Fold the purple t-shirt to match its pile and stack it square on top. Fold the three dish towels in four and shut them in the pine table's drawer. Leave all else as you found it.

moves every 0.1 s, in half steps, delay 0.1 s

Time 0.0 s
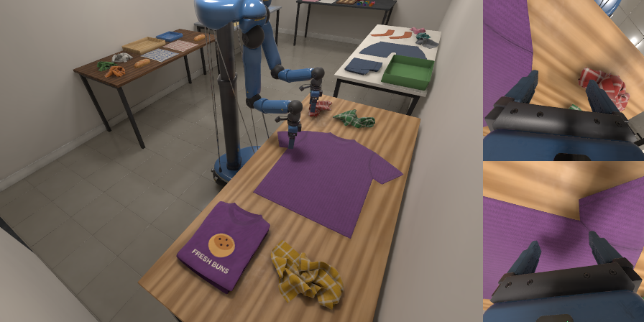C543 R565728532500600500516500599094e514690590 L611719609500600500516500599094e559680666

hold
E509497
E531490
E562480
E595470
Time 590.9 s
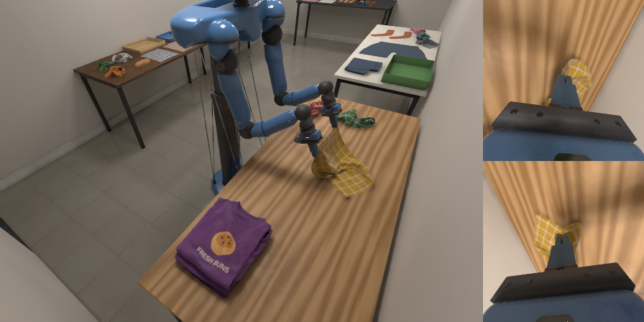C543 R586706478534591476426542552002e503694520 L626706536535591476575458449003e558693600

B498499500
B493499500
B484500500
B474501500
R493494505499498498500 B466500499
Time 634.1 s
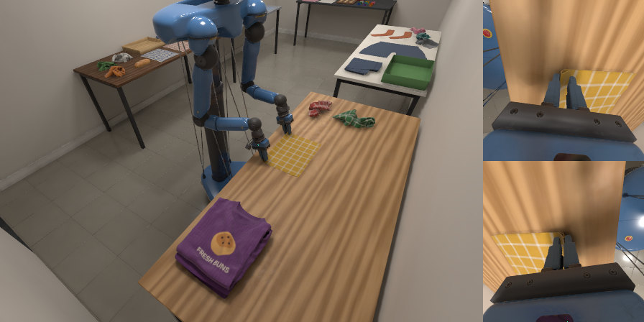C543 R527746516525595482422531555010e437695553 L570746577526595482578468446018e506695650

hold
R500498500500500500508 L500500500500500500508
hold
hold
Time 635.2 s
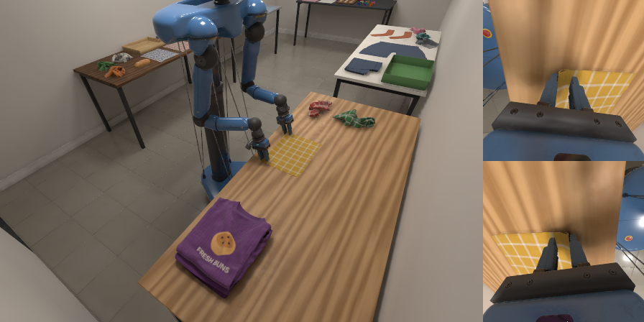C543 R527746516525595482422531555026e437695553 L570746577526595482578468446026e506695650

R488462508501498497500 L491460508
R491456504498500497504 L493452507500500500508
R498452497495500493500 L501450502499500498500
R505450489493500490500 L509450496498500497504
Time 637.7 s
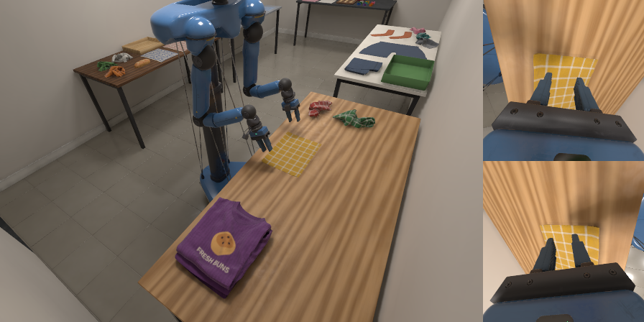C543 R527719505541587472429550549033e433695552 L575719572530593478576463447045e506697639

B484480500
B482477500
B480474500
B478472500
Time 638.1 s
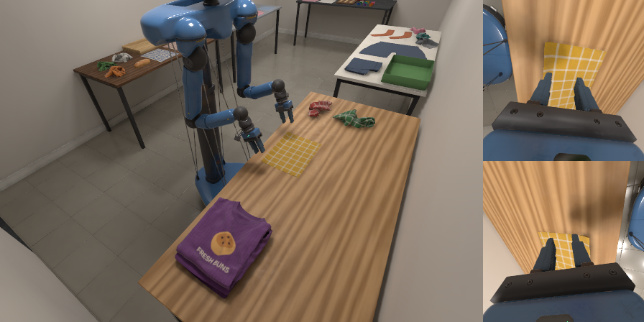C543 R517719502541586472429550549033e424695550 L565719569530593478576463447045e498697636

B476470500
B474468499
B472466499
B471464500
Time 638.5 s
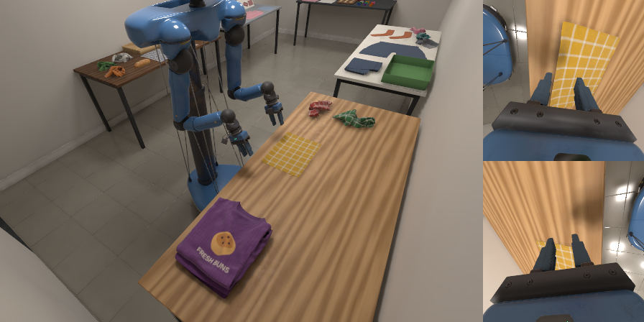C543 R501719497541586472429550549033e408695545 L548719564530593478576463447045e481697631

B470462500
B469461500
B468460500
B468459500
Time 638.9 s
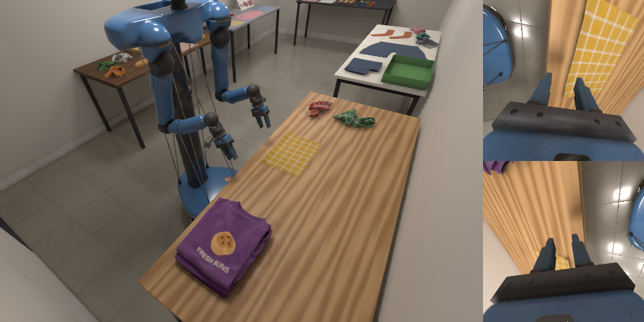C543 R477719489542586472429550549033e382695537 L525719557530593478576463447045e455697623

B467459500
B467459500
B467458499
B467458499
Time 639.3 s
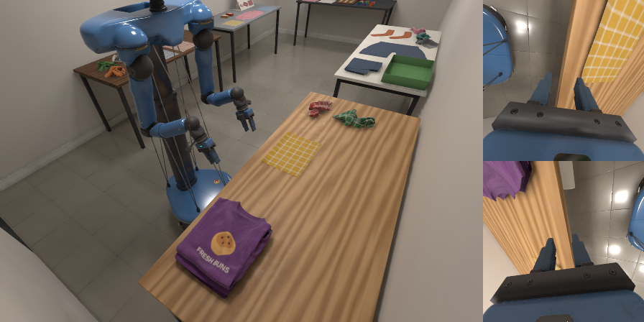C543 R457719483542586472429550549033e365695532 L505719551530593478576463447045e438697618

B467459500
B468460500
B469461500
B470462500
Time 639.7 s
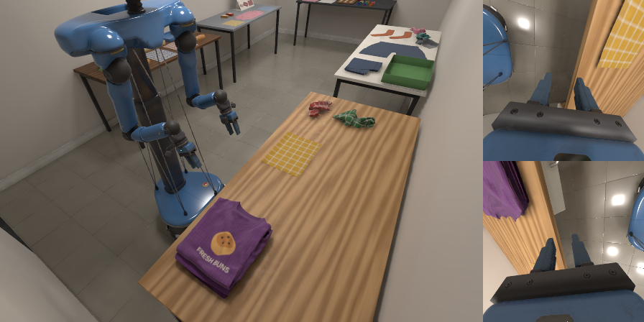C543 R434719476542586472429550549033e342695525 L482719544530593478576463447045e415697611

B471464500
B472465500
B473467500
B475469499
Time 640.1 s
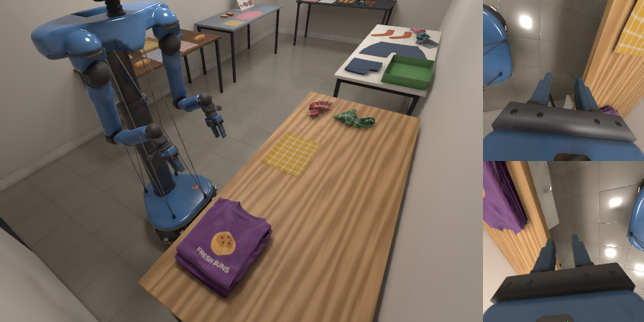C543 R414719470542586472429550549033e322695519 L462719538530593478576463447045e395697605

B477472499
B479474500
B481476500
B484479500
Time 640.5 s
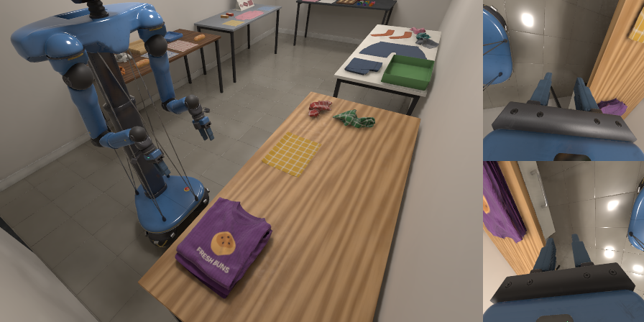C543 R398719466542586472429550550033e305695514 L445718533530593478576463447045e379697600

B486482500
B488485500
B490488500
B493491500
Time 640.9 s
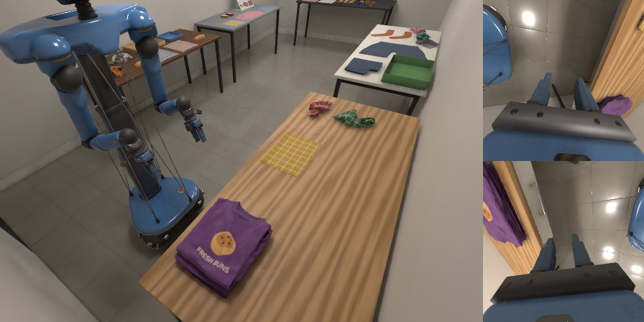C543 R387719462542586472429550550033e295695511 L435718530530593478576463447045e369697597

B495494500
hold
hold
hold
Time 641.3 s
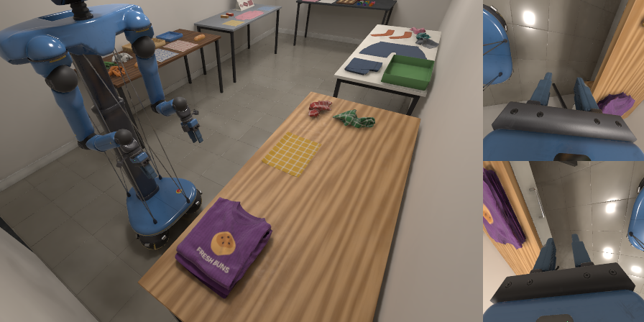C543 R384719461542586472429550550033e292695510 L432718529530593478576463447045e365697596

hold
hold
hold
R508508480499500498500
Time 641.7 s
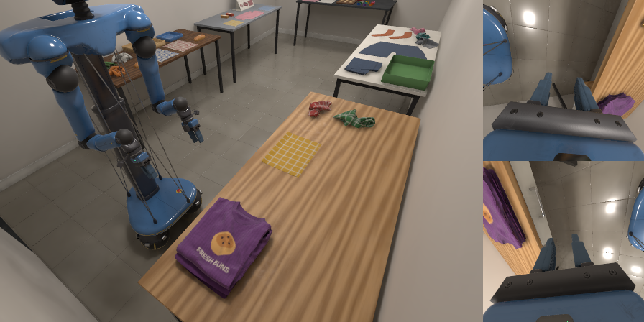C543 R384719462541586472429550550033e292695510 L432719529530593478576463447045e366697596

R522518458498500497500
R534528440497498495500
R540536431497498495500
R543542429495498493500
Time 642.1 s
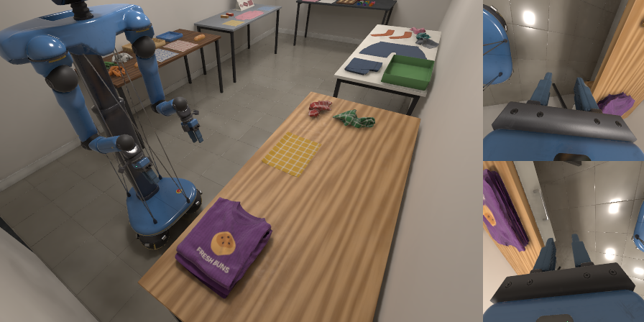C543 R389723453544585471430553548033e297696509 L432719529530593478576463447045e366697596

R542544431495498493500
R543546436495500493500
R544550440494500495500
R546554446494498495500
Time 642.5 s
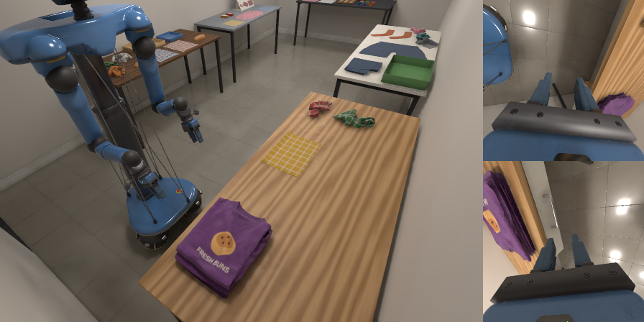C543 R398733438548582469432557546033e307697503 L432719529530593478576463447045e366697596

R546554451495498493500
R546558454497500495500
R545564456497500495500
R545568459497500495500
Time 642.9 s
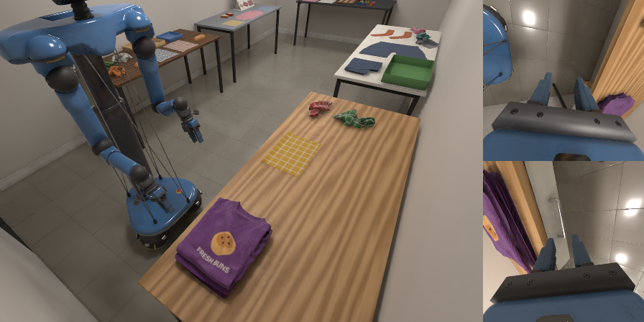C543 R408745426551579466434561544033e316697496 L432719529530593478576463447045e366697596

R543568463498500497500
R533556474498500497500
R523538484
R513520494
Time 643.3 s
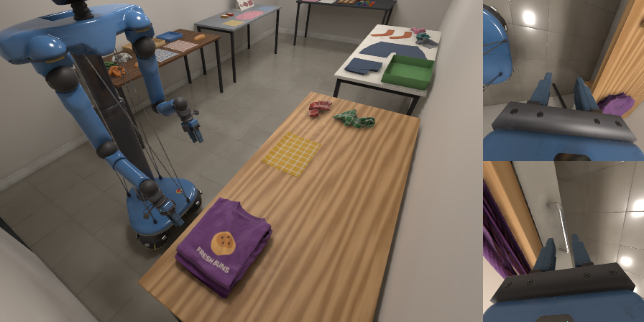C543 R418761418553577465436564542033e328694487 L432719529530593478576463447045e366697596

hold
hold
R498498501
R500500500500500500497
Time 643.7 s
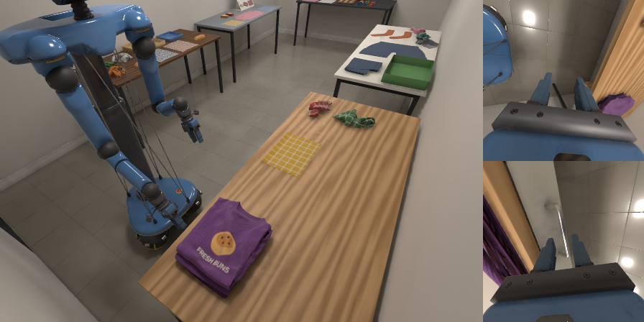C543 R419762417554577465436564542033e328694486 L432719529530593478576463447045e366697596

R506506498
R511512495
R514520493
R517526493499500498495
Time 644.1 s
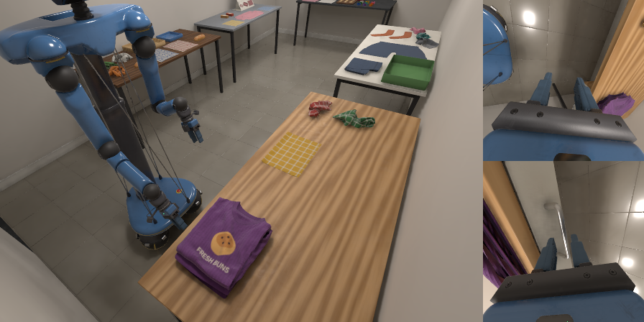C543 R420764417554577465436564542030e330693485 L432719529530593478576463447045e366697596

R520524491
R519524489
R513520491
R508512494
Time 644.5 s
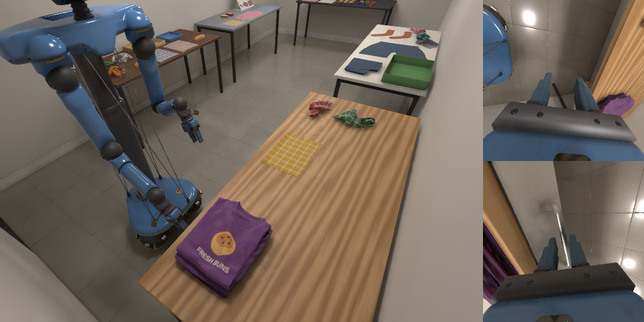C543 R424770415554576464436565542025e336690480 L432719529530593478576463447045e366697596

R505504497
R500502500500500500497
R498500501
hold
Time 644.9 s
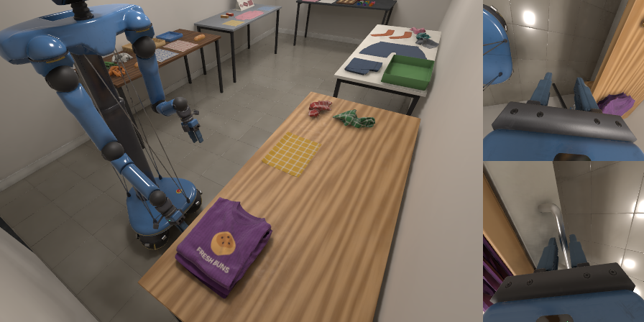C543 R426771414554576464436565542025e338689478 L432719529530593478576463447045e366697596

hold
hold
R500500500500500500489
hold
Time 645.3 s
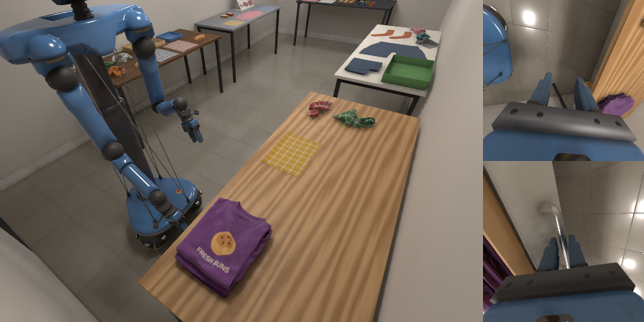C543 R425771414554576464436565542015e338689479 L432719529530593478576463447045e366697596

hold
hold
R500498500500500500494
R500498500500500500494
R500498500500500500494
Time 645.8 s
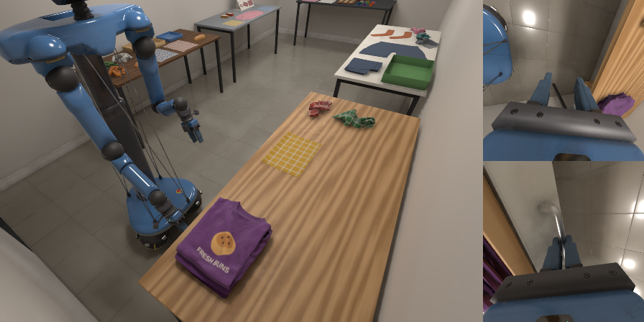C543 R425772414554576464436565542012e338689479 L432719529530593478576463447045e366697596

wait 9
R502498499
hold
hold
hold
R493498505500500500500
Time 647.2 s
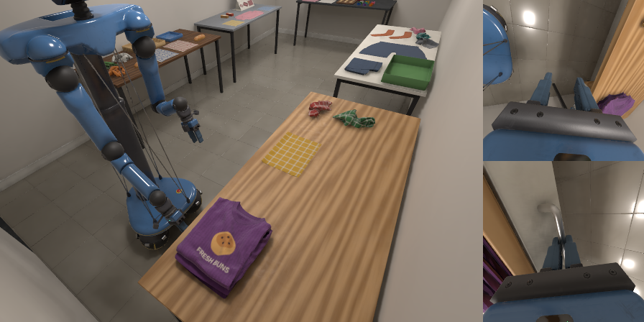C543 R425772414554576464436565542012e339689478 L432719529530593478576463447045e366697596

R482498513
R467498523
R454498532
R449498535
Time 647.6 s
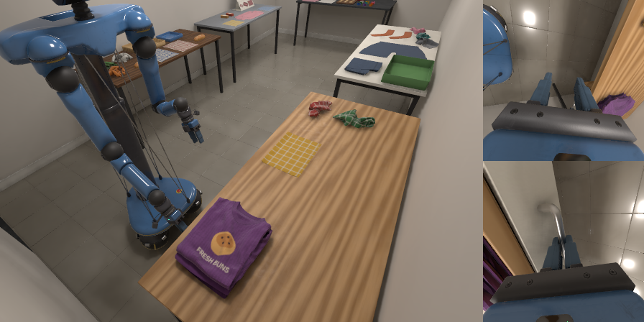C543 R423772415554576464436565542012e335691481 L433719528530593478576463447045e366697596

R451498534
R454498532
R453498530
R451498531
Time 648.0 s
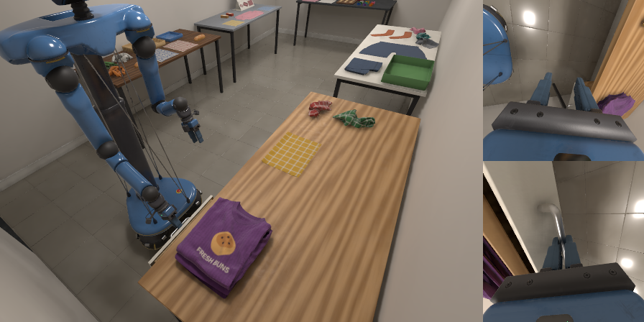C543 R413772422554576464436565542012e323695491 L432719529530593478576463447045e366697596

R451498531
R451498531
R451498531
R451498531501500502500
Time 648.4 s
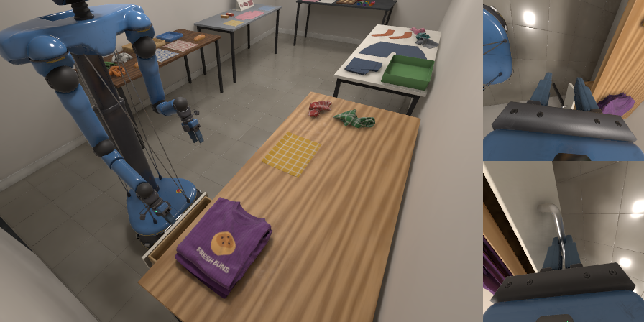C543 R405771427554576465436565542012e316697496 L432719529530593478576463447045e366697596

R451498531
R451498531
R451498531
R459498526
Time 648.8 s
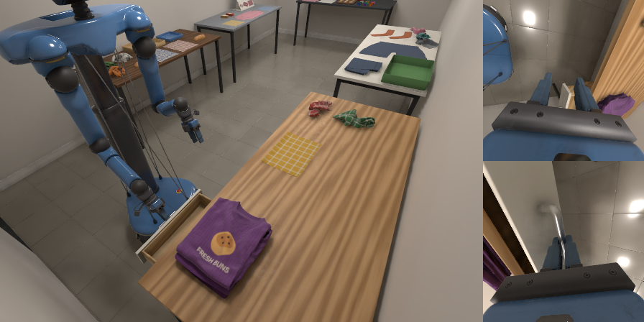C543 R395771434554576465436565542012e306697504 L432719529530593478576463447045e366697596

R469498519
R481498511
hold
hold
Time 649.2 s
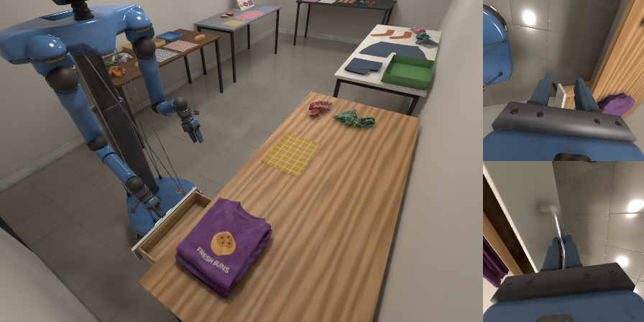C543 R391771436554576465436565542012e304697506 L432719529530593478576463447045e366697596

R487498506
R484498509
R481498511
R481498511
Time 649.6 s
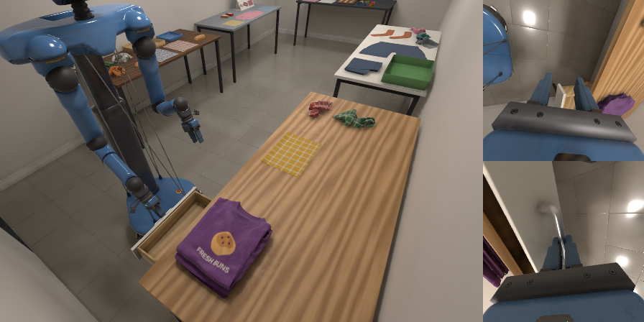C543 R391771437554576465436565542012e303697507 L432719529530593478576463447045e366697596

R481498511
R481498511
R481498511
R481498511
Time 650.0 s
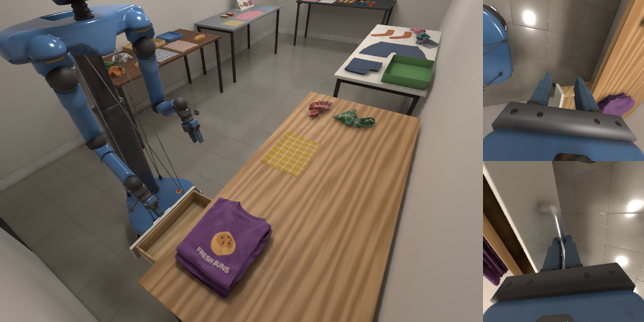C543 R388771439554576465436565542012e301697509 L432719529530593478576463447045e366697596

R479498512
R479498512
R481498511
R481498511
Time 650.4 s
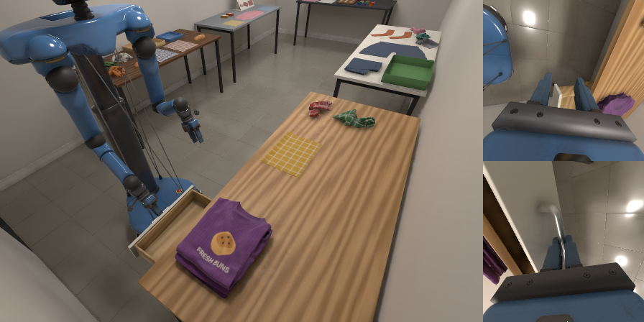C543 R387771440554576465436565542012e300696510 L432719529530593478576463447045e366697596

R481498511
R481498511
R479498512
R479498512
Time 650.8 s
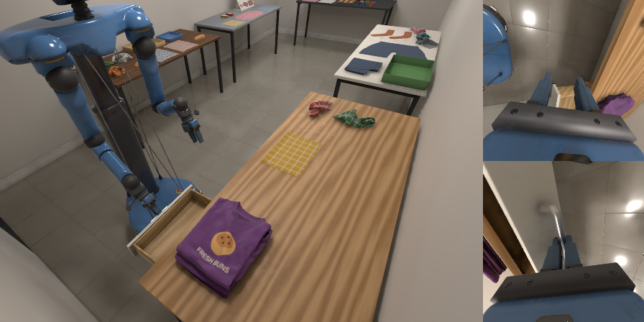C543 R385771441554576465436565542012e298696512 L432719529530593478576463447045e366697596

R481498511
R481498511
R481498511
R481498511
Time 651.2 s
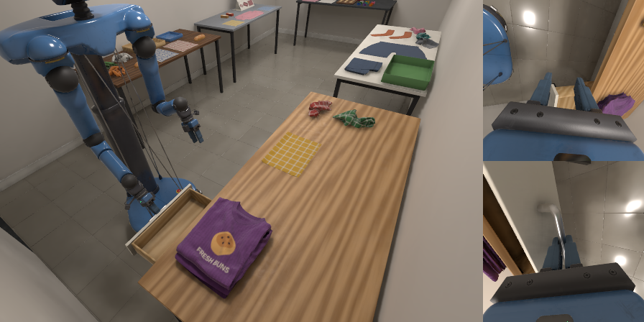C543 R382771443554576465436565542012e297696513 L432719529530593478576463447045e366697596

R481498511
R479498512
R479498512
R481498511501502502500
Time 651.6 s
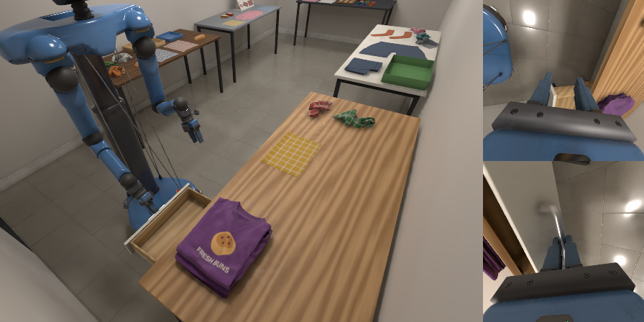C543 R380771444554576465436565542012e295695515 L432719529530593478576463447045e366697596

R481498511
R481496511
R481496511
R481496511
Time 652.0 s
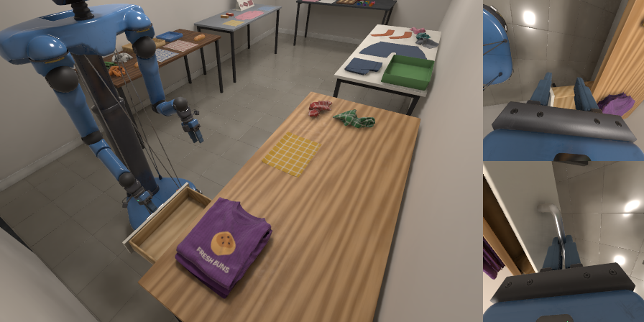C543 R378771445554577465436564542012e294695517 L432719529530593478576463447045e366697596

R479496512
R479496512
R481496511
R482496510
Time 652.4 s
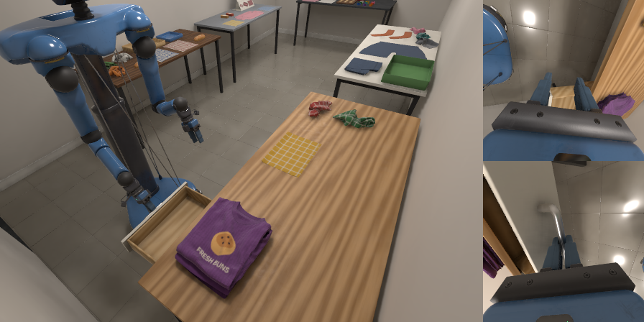C543 R376771447554577465436564542012e292694519 L432719529530593478576463447045e366697596

R481496511
R481496511
R481496511
R481496511
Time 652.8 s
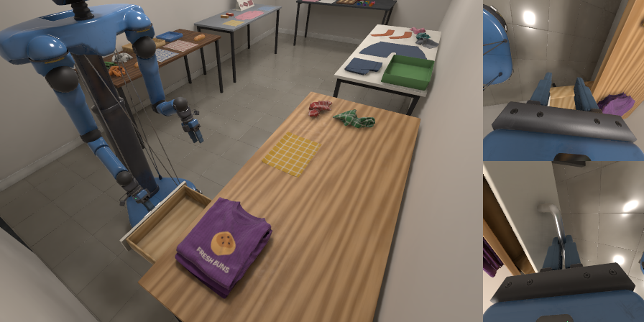C543 R374771448554577465436564542012e291693520 L432719529530593478576463447045e366697596

R481496511
R481496511
R481496511
R481496511
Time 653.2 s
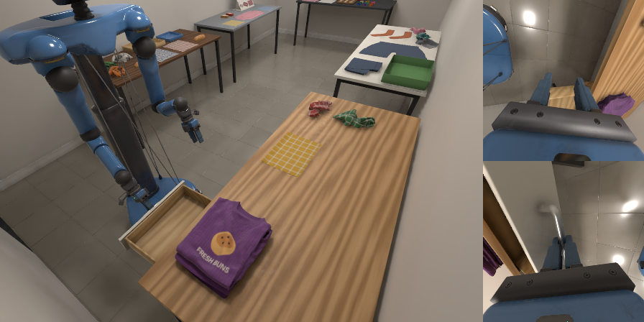C543 R372771450554577465436564542012e290693522 L432719529530593478576463447045e366697596

R481496511
R481496511
R481496511
R481496511
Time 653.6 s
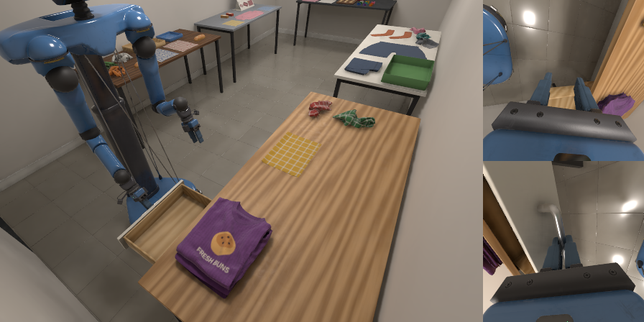C543 R370771451554577465436564542012e288692524 L432719529530593478576463447045e366697596

R481496511
R481496511
R481496511
R481496511
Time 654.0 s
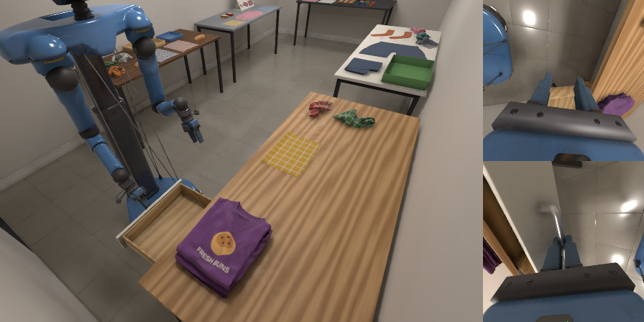C543 R368771452554577465436564542012e287691525 L432719529530593478576463447045e366697596

R481496511
R481496511
R481496511
R481496511
